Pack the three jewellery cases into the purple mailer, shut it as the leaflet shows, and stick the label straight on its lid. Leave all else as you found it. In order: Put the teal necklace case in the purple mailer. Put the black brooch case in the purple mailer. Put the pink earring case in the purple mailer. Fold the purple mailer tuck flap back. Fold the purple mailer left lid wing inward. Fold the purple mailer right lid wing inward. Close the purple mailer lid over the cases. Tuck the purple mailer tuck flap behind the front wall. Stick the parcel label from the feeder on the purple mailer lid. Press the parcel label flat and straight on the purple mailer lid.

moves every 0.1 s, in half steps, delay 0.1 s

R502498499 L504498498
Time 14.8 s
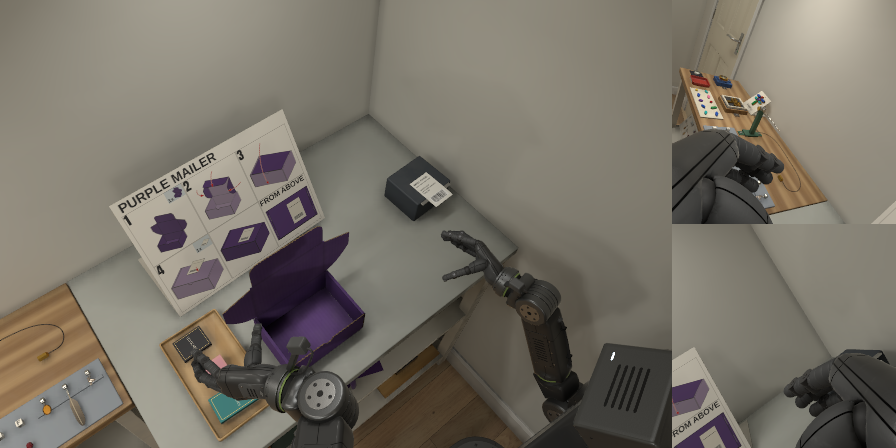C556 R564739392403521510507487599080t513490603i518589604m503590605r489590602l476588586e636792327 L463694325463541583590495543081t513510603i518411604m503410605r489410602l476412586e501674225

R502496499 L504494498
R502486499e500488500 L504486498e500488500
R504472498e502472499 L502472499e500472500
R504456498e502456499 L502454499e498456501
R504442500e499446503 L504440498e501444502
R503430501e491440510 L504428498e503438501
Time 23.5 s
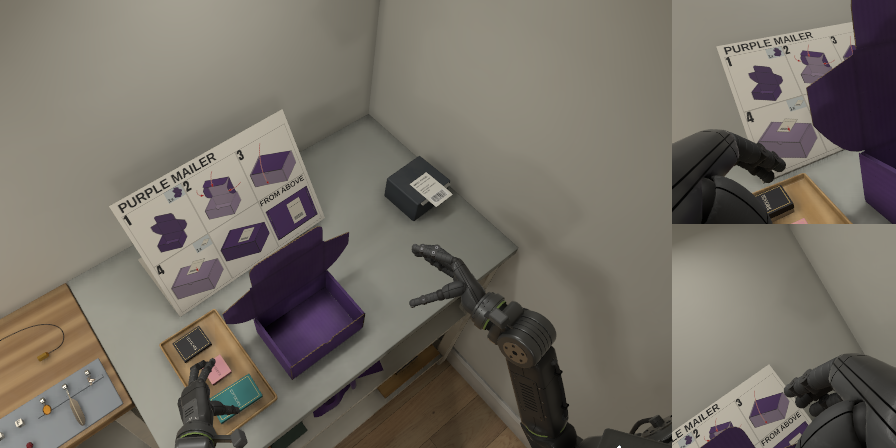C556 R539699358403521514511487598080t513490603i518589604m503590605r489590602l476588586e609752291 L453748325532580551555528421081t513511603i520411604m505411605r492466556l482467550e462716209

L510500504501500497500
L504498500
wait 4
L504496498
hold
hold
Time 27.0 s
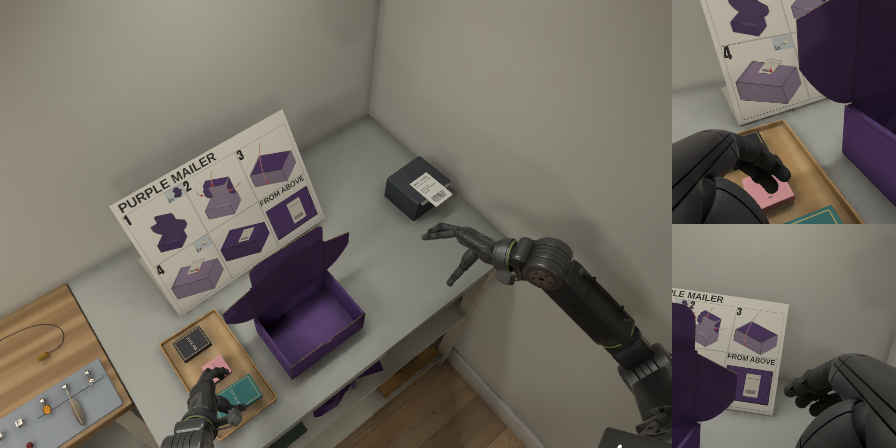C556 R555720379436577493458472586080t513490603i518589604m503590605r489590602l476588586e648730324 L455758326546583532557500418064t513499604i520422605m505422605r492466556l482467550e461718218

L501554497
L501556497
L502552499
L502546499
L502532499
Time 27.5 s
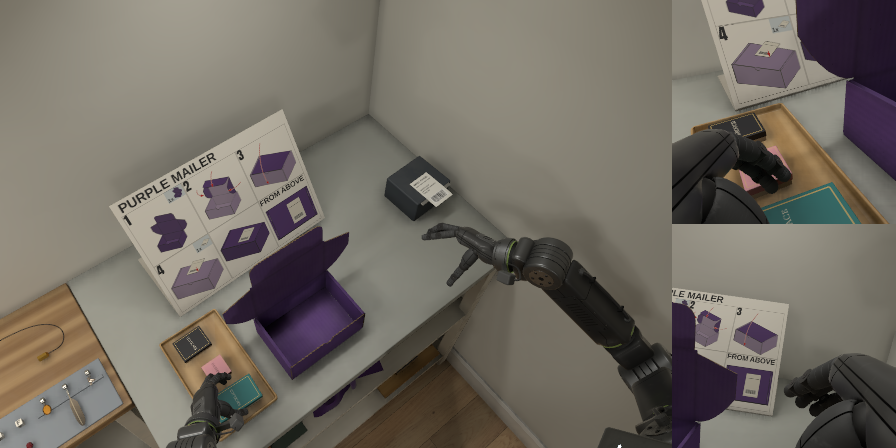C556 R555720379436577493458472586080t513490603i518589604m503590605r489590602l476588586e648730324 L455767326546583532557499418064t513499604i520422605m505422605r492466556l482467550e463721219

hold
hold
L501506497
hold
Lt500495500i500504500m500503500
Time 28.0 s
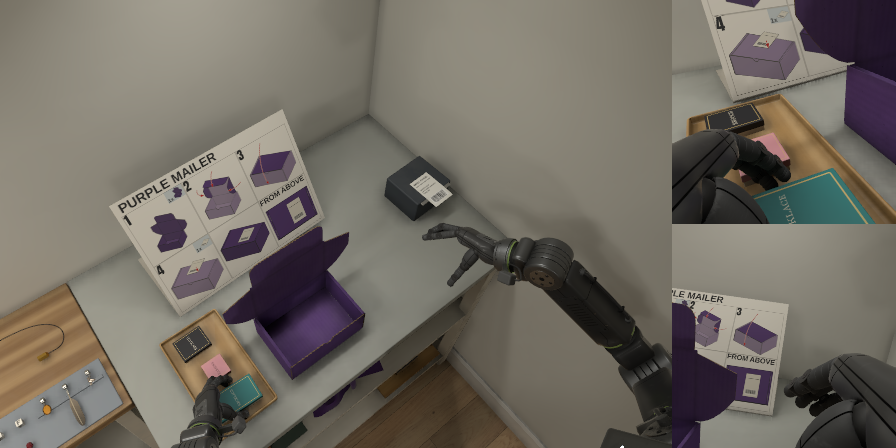C556 R555720379436577493458472586080t513490603i518589604m503590605r489590602l476588586e648729324 L455770326545583532557500418064t513499604i520422605m505422605r491466556l482467550e464723220

Lt500490500i500509500m500508500
Lt500495500i500503500m500505500
Lt500493500i500503500r500500499l500500499
Lt500487499i500504500m500503499r500500498l500500498
Lt501480498i500509500m500507499r500500497l501500498
L501502497l501500498
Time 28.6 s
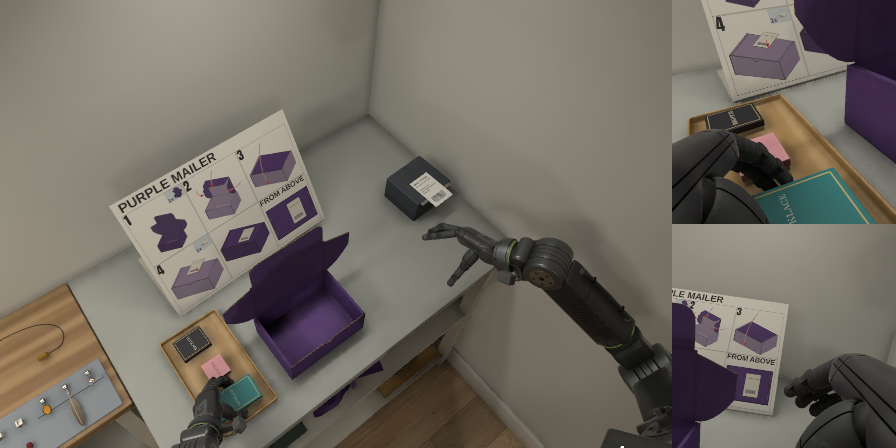C556 R555720379436577493458472586080t513490603i518589604m503590605r489590602l476588586e648730324 L455770326545583532557501418052t513493604i520428605m505428605r491466555l482467550e464723220

L501488497t500479498i499510500m500509499l501500498
L501470497r500500498
L501446497i499510499r500500498l500500498
L501428497t501481497r500500498l500500498
L502426499
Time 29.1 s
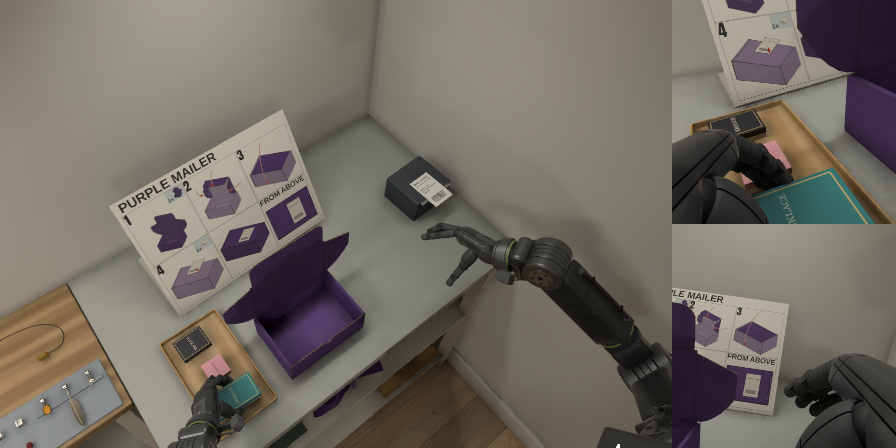C556 R555720379436577493458472586080t513490603i518589604m503590605r489590602l476588586e648730324 L455766326546583532557500418049t512491605i520429605m505429605r491467552l482467547e463722219

L502434499t502481497r500500498l500499498
L502456499t502481497m500513498r500500498
hold
Lr500499498l500499498
hold
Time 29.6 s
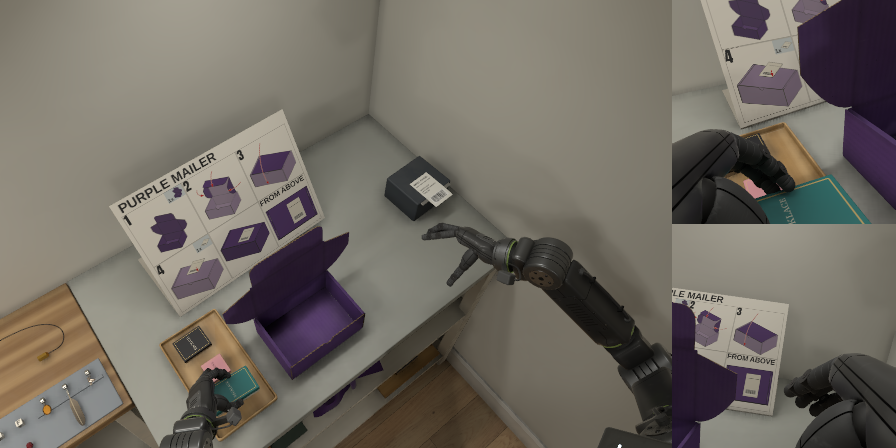C556 R555720379436577493458472586080t513490603i518589604m503590605r489590602l476588586e648730324 L455756326546583532557500418047t513489604i520433605m505428605r492467549l482466544e461718218

hold
hold
L510476504512498508500r500499499
L525454513522496517500
L549438536531494522500
L575438562531494522500
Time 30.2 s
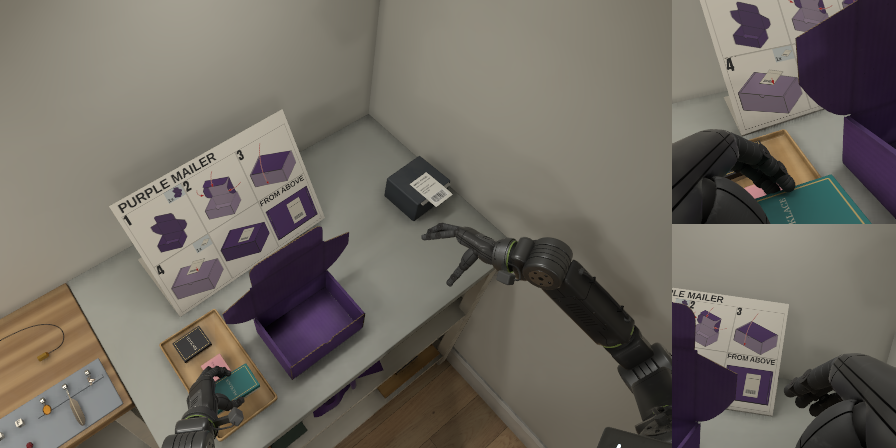C556 R555720379436577493458472586080t513490603i518589604m503590605r489590602l476588586e648730324 L456754326543583536558505419047t513489604i520433605m505428605r492465547l482465543e461718217

L595454588524494516500
L608472609
L614486617
L618492622503498501500
L617498620500498500500
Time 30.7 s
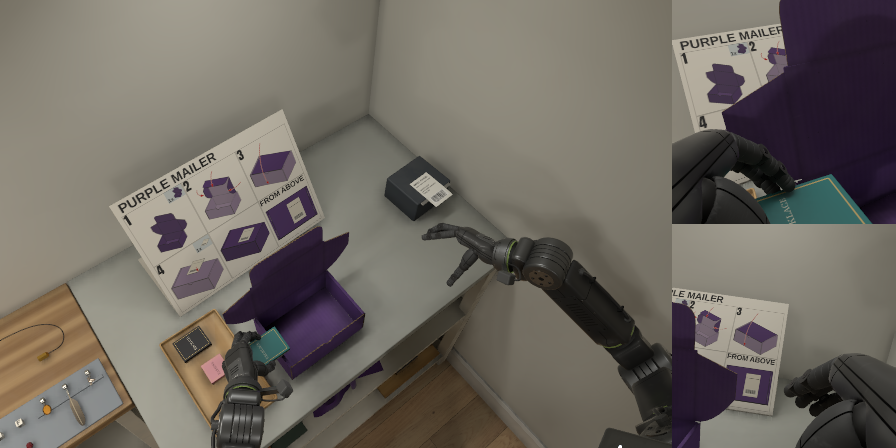C556 R555720379436577493458472586080t513490603i518589604m503590605r489590602l476588586e648730324 L472746343533581548559522422047t514489604i520433605m505428606r492465547l482465543e470729229

L612510614498498496500
L590538592491498493500
L567568568484498487500t499481497r500499500e552508578
L538594540478500483500
L519604520475500482500
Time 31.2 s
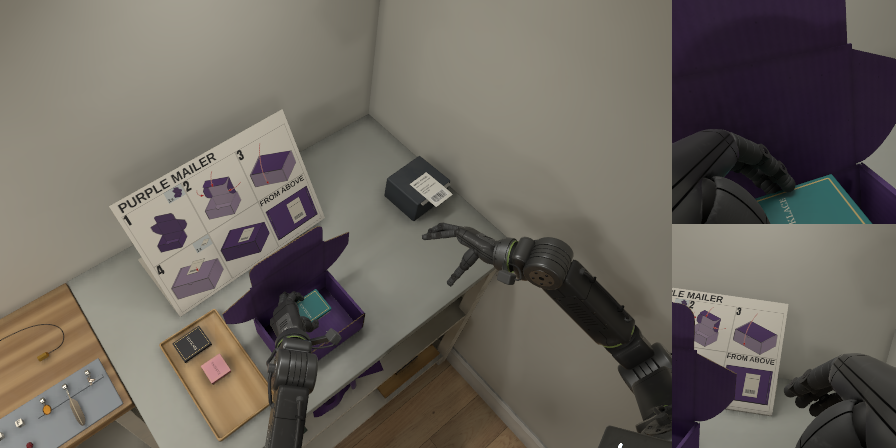C556 R555720379436577493458472586080t513490603i518589604m503590605r489590602l476588586e648730324 L492750364535581546561517422047t513489604i520433605m505428606r492465547l482465543e483736252

R498498496 L508596508478500483500
L503578501484500487500
L501558497
L501544497t501486498i500505500m500510498
L501528497t500495500i500502500m500503500
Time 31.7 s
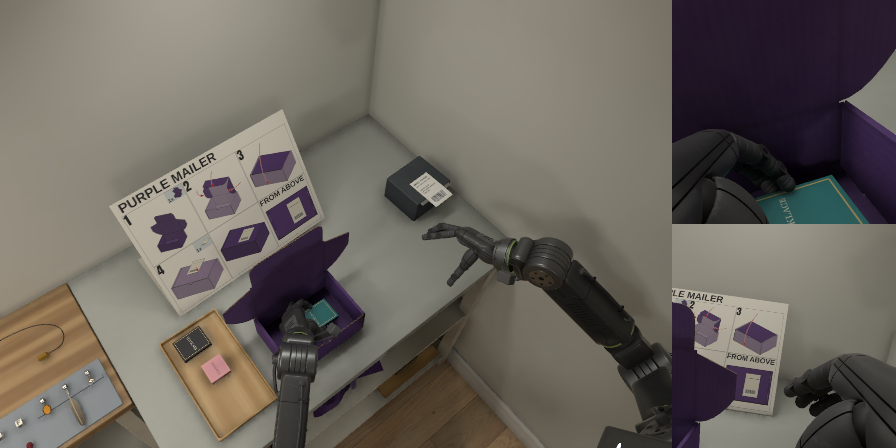C556 R555720379436577493458472586080t513490603i518589604m503590605r489590602l476588586e648730324 L495767367544583535561501421047t512489604i520433605m505428606r492464547l482465543e487736257

Lt500501500i500499500m500499500
Lt500501500i499498500
Lt500501500i499497500m500498500
Lt500502500i499496500m500498500
Lt500507500i499492501m500494500r500501501l500500501
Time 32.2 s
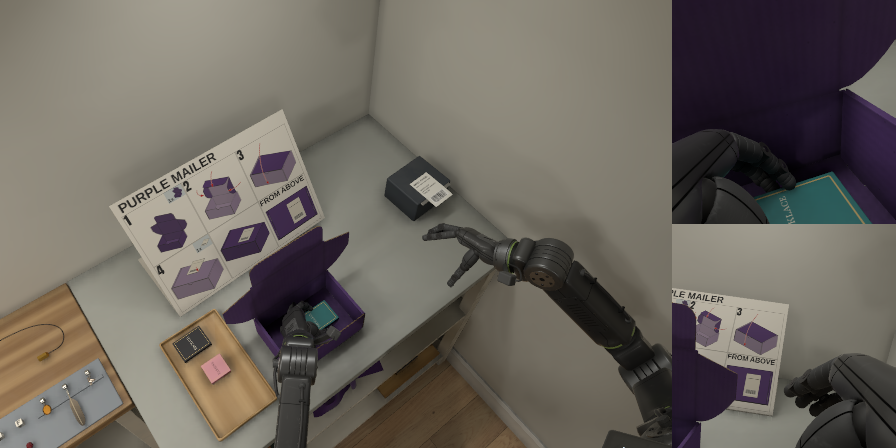C556 R555720378436577493458472586080t513490603i518589604m503590605r489590602l476588586e648730324 L495770367544582536562502421050t512492604i521432605m506426606r492464547l482465543e488736257

Lt500510500i498489501m500490500r500501504
Li498488501m500492500l501502504
Li498491500m500498500r500501507l500501503
L498496496t500501500i500499500m500503500l501502505
L498476496503500503500i500503500r500500506
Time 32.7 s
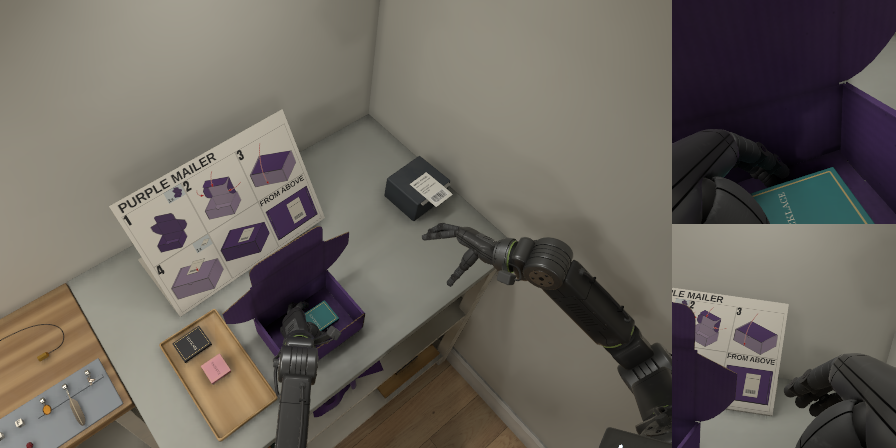C556 R555720379436577493458472586080t513490603i518589604m503590605r489590602l476588586e648730324 L495771367544583535562501421073t512501605i520417606m506416606r492466551l482466546e488736258

L498448496509500507500r500500504l501501503
L500412496518500512500
L501388493522500517500t500498500i500501500m500502500r499500500l500500501
L488380481525500518500t500495500i500504500m500504500r500500499
L467388466523500519500e459488465
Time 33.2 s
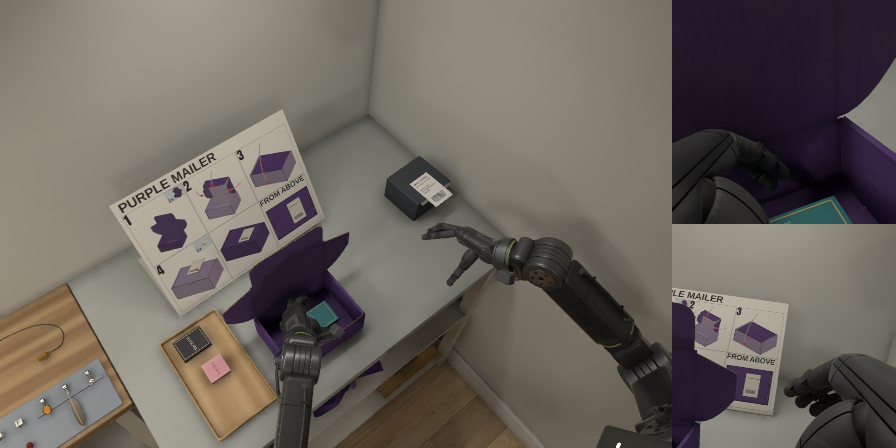C556 R555720379436577493458472586080t513490603i518589604m503590605r489590602l476588586e648730324 L495761367540582540561509421069t512501605i519420606m506420606r492466557l482468550e487736256

L433420437516500517500t501500500i500499500m500500499e441482436
L400452409508500514500t500494500i500502500m500503499r500500499e425476408
L376480389502498510500t500499500m500502500e418468387
L362492382499500509500t500495500i500502500
L354502394496500506500t500502500i500501500
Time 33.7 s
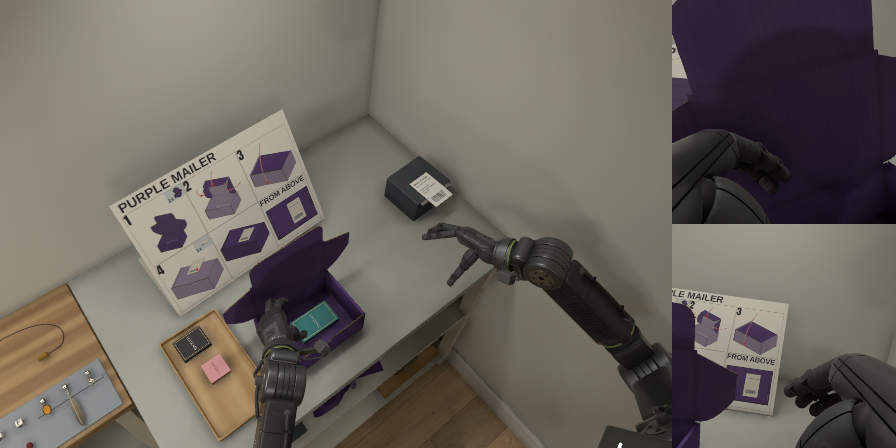C556 R555720379436577493458472586080t513490603i518589604m503590605r489590602l476588586e648730324 L482746356530582549560523423058t513495605i519424606m506424605r492466556l482467550e476733243

L346512416491500504500
L344528463481498501500
L346538510472498496500
L351548549467498494500
L361548566466498492500
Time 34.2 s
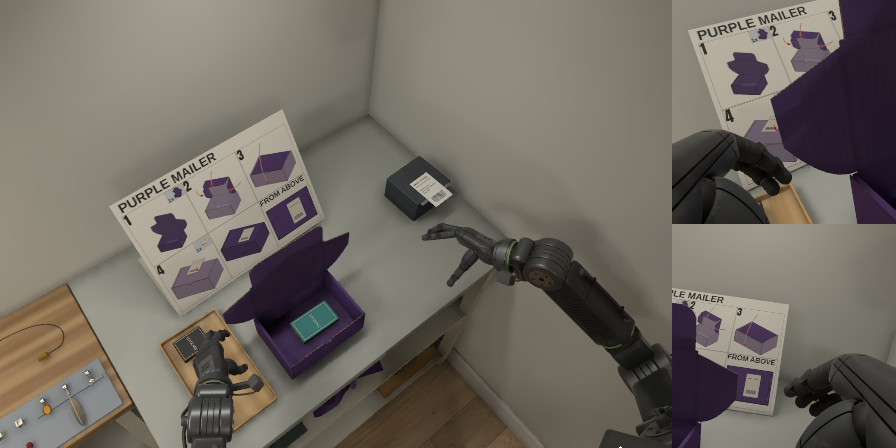C556 R555720378436577493458472586080t513490603i518589604m503590605r489590602l476588586e648730324 L453749342528586542560518422059t512497605i519424606m506425606r492466555l482467550e464723231

L386542565471500493500
L415532550476500495500
L450518531
hold
hold
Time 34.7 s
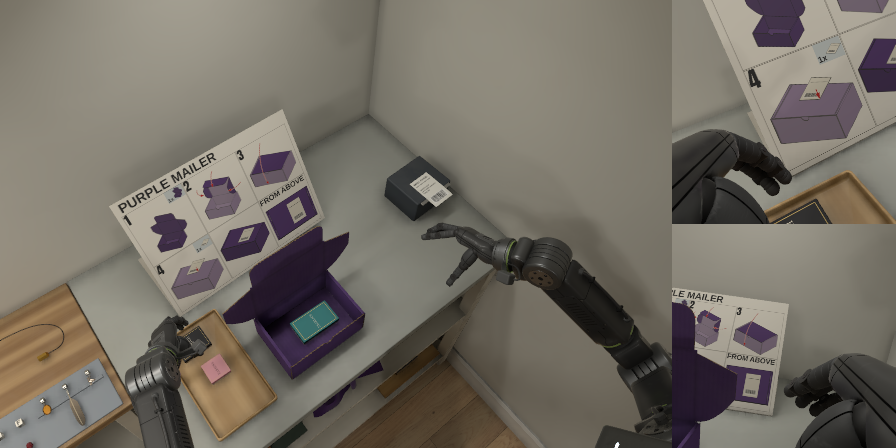C556 R555720379436577493458472586080t513490603i518589604m503590605r489590602l476588586e648730324 L431758352534591526560500420059t512497605i519424606m506425606r492466555l482467550e464714255

hold
hold
hold
L502518499500496500500i500499500
L503538501500492500500i501500500
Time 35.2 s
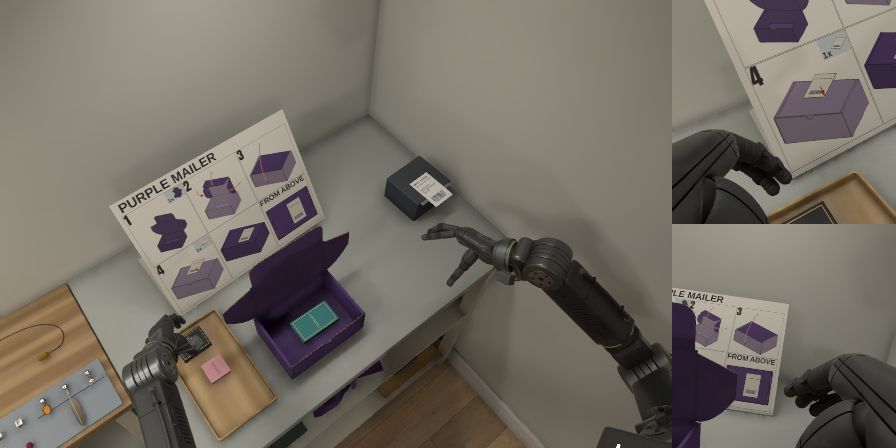C556 R555720379436577493458472586080t513490603i518589604m503590605r489590602l476588586e648730324 L430758353533591525560500420059t512497605i519424606m506425606r492466555l482467550e464713258

L503554501
L503556501500494500500
L502554499
L501546497
L503532497
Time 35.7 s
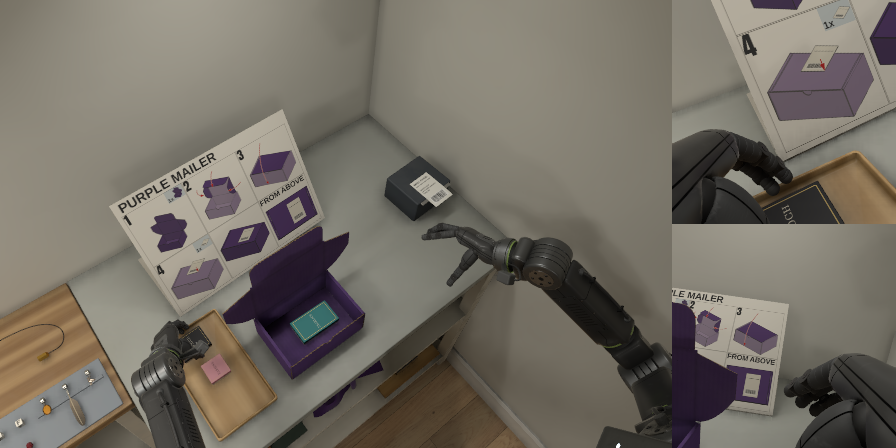C556 R555720379436577493458472586080t513490603i518589604m503590605r489590602l476588586e648730324 L430768354532591526563499423060t512497605i520424606m506425606r492466555l482467550e467715260

hold
hold
L501504497m499499500
Lm499499500
Lt500498500i500502500m499502500
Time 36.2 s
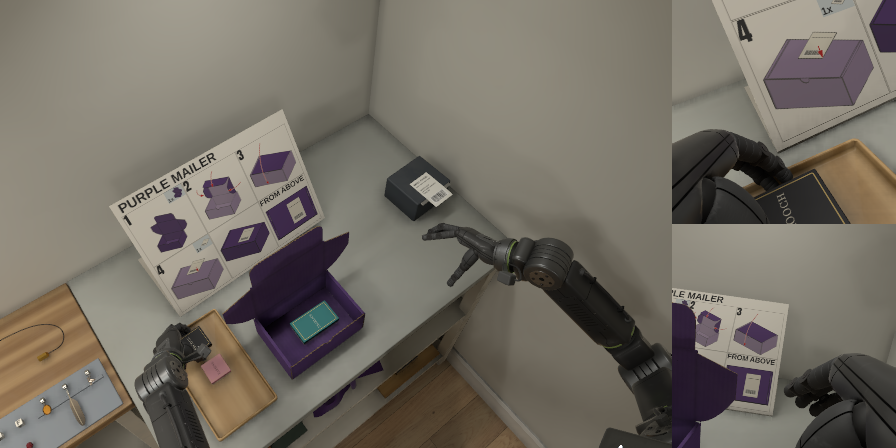C556 R555720379436577493458472586080t513490603i518589604m503590605r489590602l476588586e648730324 L430771354532591526564500423059t512497605i520424606m506426605r492466555l482467550e469716262

Lt500493500i500507500m499508500
Lt500489500i500511500m499507500
Lm499505500
Lt500502500i499499500m499505500
Lt500499500i499501500m499501500
Lt501491499i499504499m499504499r500500499l500500499
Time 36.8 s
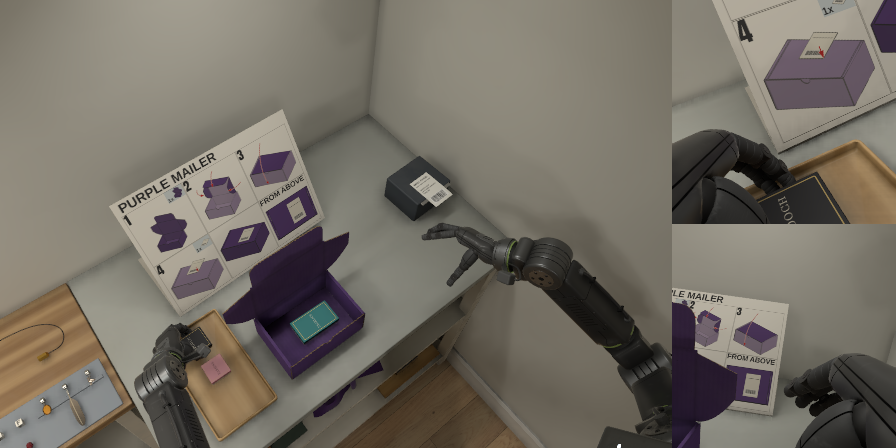C556 R555720379436577493458472586080t513490603i518589604m503590605r489590602l476588586e648730324 L430771354532591526564500423049t512492605i521430606m506429605r492466555l482467550e469716262

Lt501483498i499509499m499507499r500500497l500500498
L503500497t501481498i499509499m499509499l501500498
L503484497t501482497i499511499m499510499l501500498
L504466494i500512499m499511499r500500498l501499498
L510442487r500500498
L515428479t501481497r500500498l500500498
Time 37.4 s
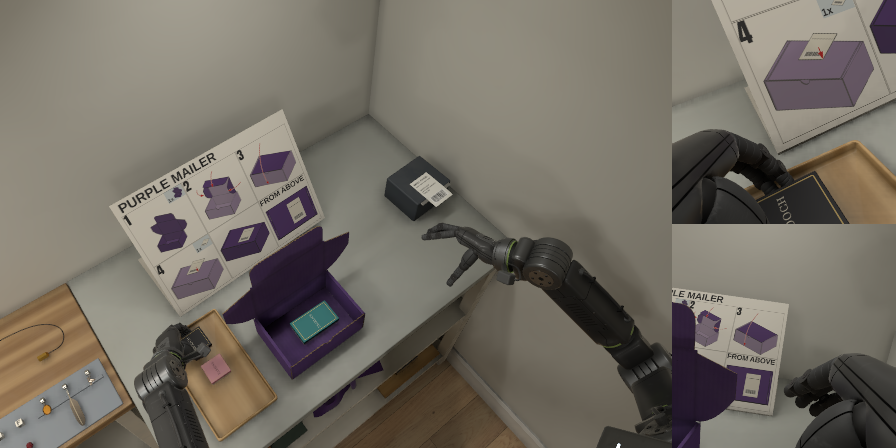C556 R555720379436577493458472586080t513490603i518589604m503590605r489590602l476588586e648730324 L430770354532591526564500423047t512490604i520431605m505431605r492466552l483467547e468716261

L520426475
L518436475i499510499m500508498r500500498l500500498
L514456481500500500500
hold
Lr500499498l500499499
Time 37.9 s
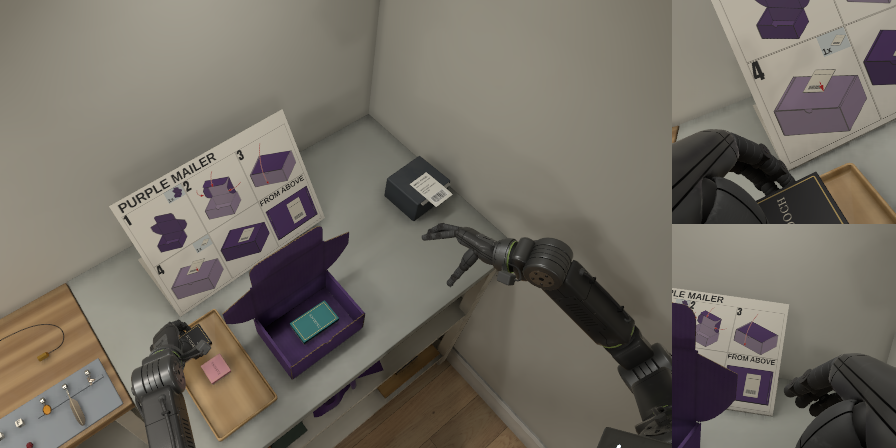C556 R555720379436577493458472586080t513490603i518589604m503590605r489590602l476588586e648730324 L433757350531591526564500423047t512491604i520432605m505431605r492467550l482467545e463716252

hold
hold
hold
L519488483505500502500e491502473
L538480467509500507500r499499499l500499499
L568466439516502513500
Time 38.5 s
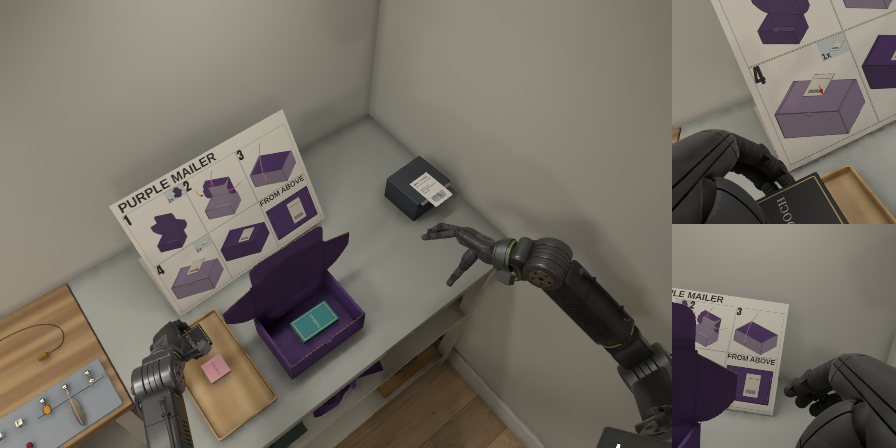C556 R555720379436577493458472586080t513490603i518589604m503590605r489590602l476588586e648730324 L433756349531591526564500423047t512491604i520432605m505431605r492466548l482466544e463716250

L593454422522502517500
L619448422525504518500
L637448443524504516500
L643460490518504512500
L642474541
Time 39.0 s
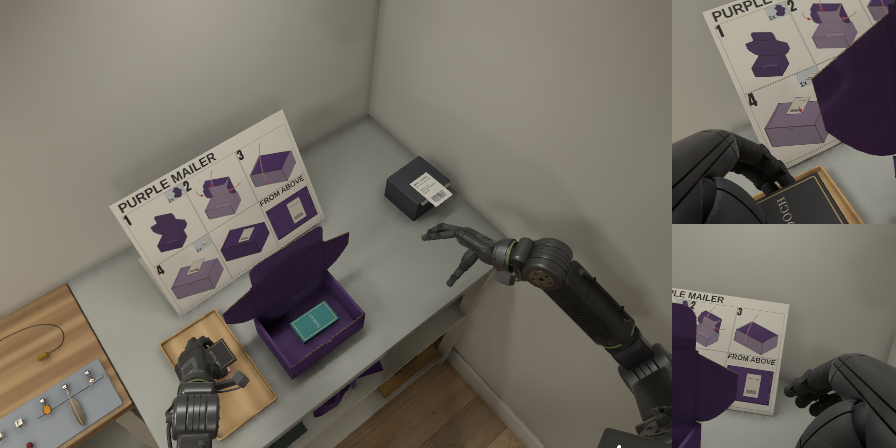C556 R555720378436577493458472586080t513490603i518589604m503590605r489590602l476588586e648730324 L450749338521590537562517424047t512491604i520432605m505431605r491465547l482465543e461719228

L636488578
L632492599
L630494604502502499500e565538620
L627498603e569526621
L617516594496502495500
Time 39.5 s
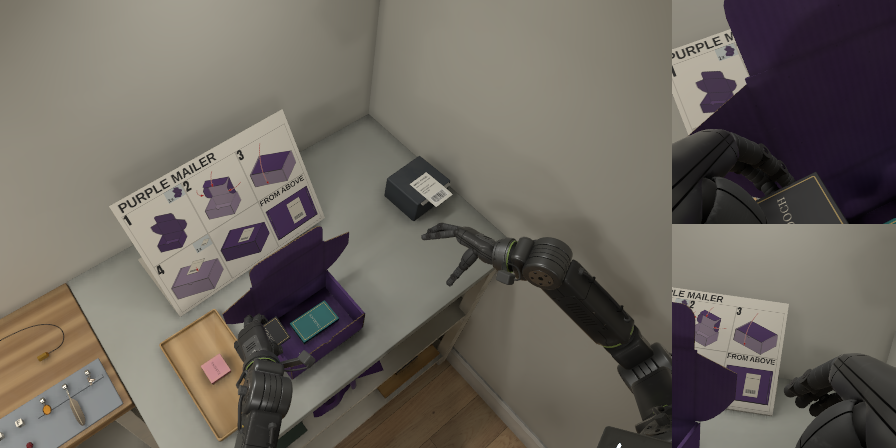C556 R555720379436577493458472586080t513490603i518589604m503590605r489590602l476588586e648730324 L476746351519589541561522424047t512491604i520432605m505431605r491465547l482465543e471729242

L598538581487502490500
L569568558479500485500
L541586535475500480500
L520586516475500482500
L507572506480500484500
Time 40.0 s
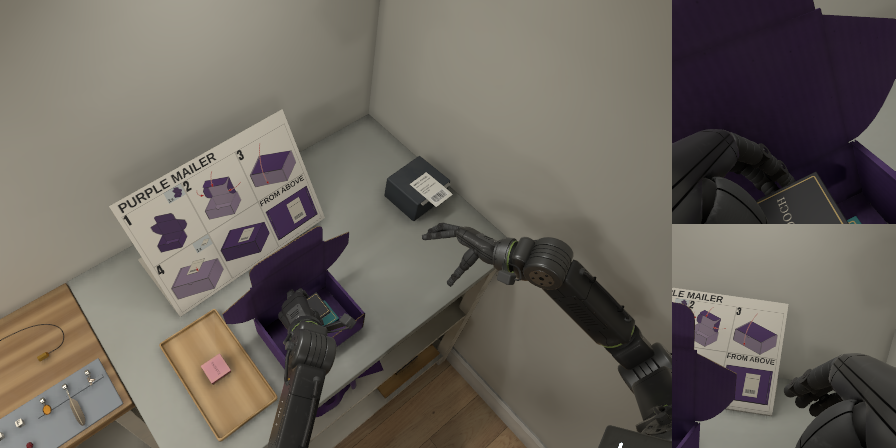C556 R555720379436577493458472586080t513490603i518589604m503590605r489590602l476588586e648729324 L494754367526591533561511422047t512491604i520432605m505431605r491465547l482465543e483731260

L503554501
L501540497t502485499i499507500m500507499r500499500
L501526497t500495500i500502500m500502500
Lt500501500i500499500m500499500r500501500
Lt500501500i500499500m500499500r500501500
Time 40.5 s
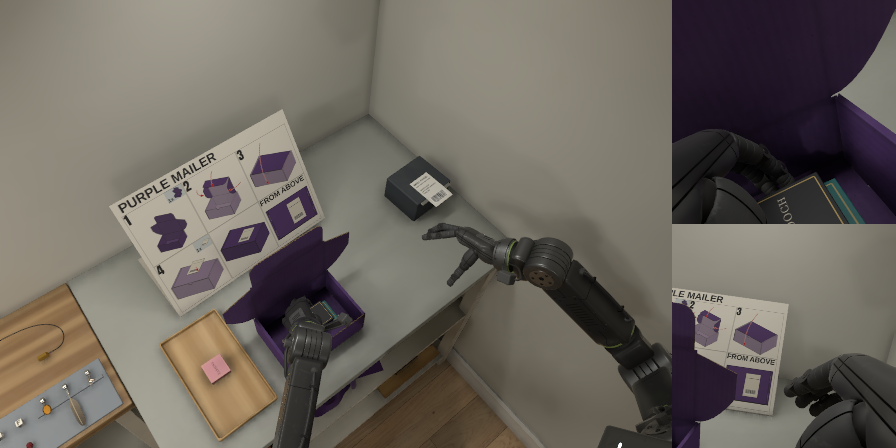C556 R555720379436577493458472586080t513490603i518589604m503590605r489590602l476588586e648729324 L495766367532591525562500421048t512491604i520431606m506431605r491464547l482465543e486732262

Lt500502500i500498500m500498500
Lt500502500i500498500m500498500
Lt500505500i500494500m500494500r500500501l500501501
Lt500507500i500493500m500493500r500500503
Lt501505500r500499504l500502504
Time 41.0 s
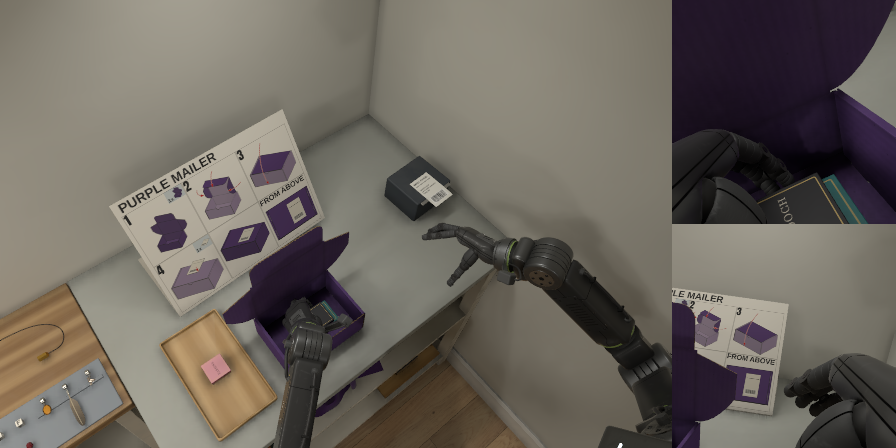C556 R555720379436577493458472586080t513490603i518589604m503590605r489590602l476588586e648729324 L495766367532591525562500421055t512495604i520428606m506428605r491465547l482465543e486732262

Lr500501505
L499494498r500500503
L501470497507500506500l501501502
L500442496515500511500r500500502l501501502
L499406492523500519500e478496483
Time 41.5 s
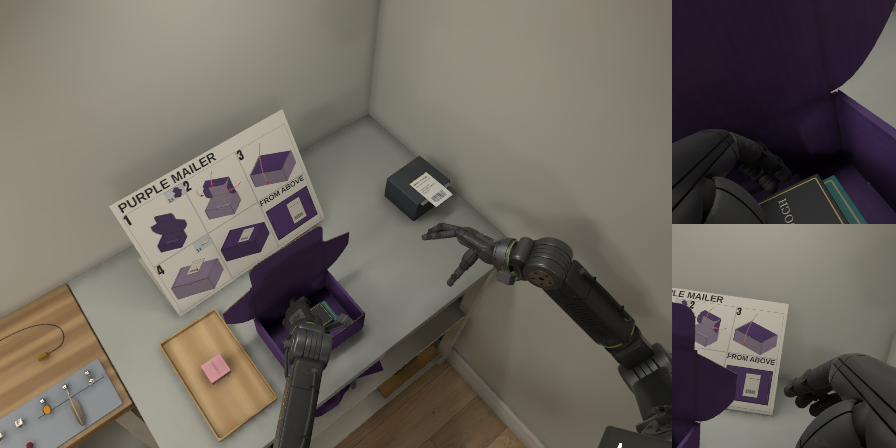C556 R555720379436577493458472586080t513490603i518589604m503590605r489590602l476588586e648729324 L495765367532591526562500421065t513500605i520422606m506422605r491466552l482467547e486732262

L490388482528500521500t500498500i500501500m500501500r500501503l500499502e469494476
L458398457527500519500t500495500m500503500r500500501e451492449
L422426426522500517500t500499500m500501500r500500501e434490415
L386458398515500511500e421484381
L366482380510502509500t500501500e417472363
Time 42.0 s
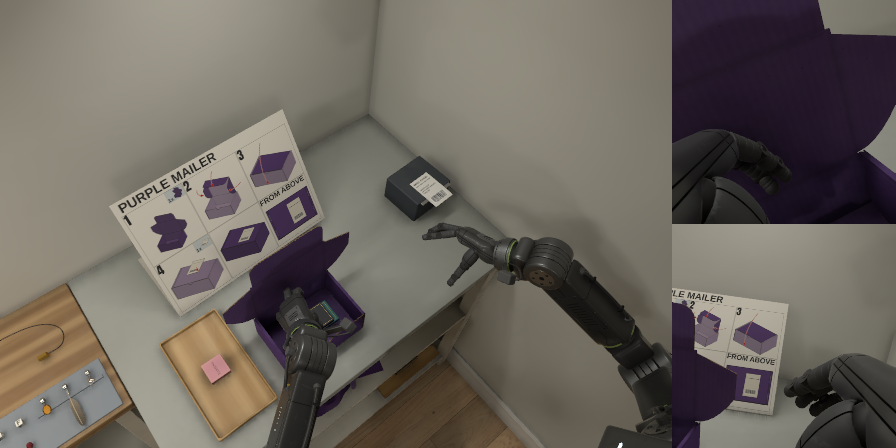C556 R556720379436576493458472586080t513490603i518589604m503590605r489590602l476588586e648730324 L490748363520589540561521423061t513497605i520423606m506424605r492466555l482467550e479731255

L354500377505502502500e418456361
L347514388497502499500
L345538424484502487500
L349558461471502477500
L369562492468500474500
